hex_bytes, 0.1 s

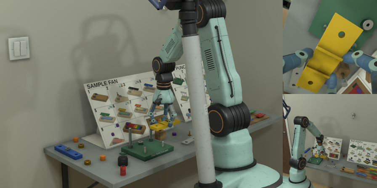R 92 572 1734, 0 100 2, -68 -1 74, 48, tips 0 -38 147, 23 17 145, -22 17 145. Base. Camera 685, 0 25 97, 100 0 0

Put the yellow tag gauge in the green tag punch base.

9167BA829800800800C52800800800800800800800800800800800800
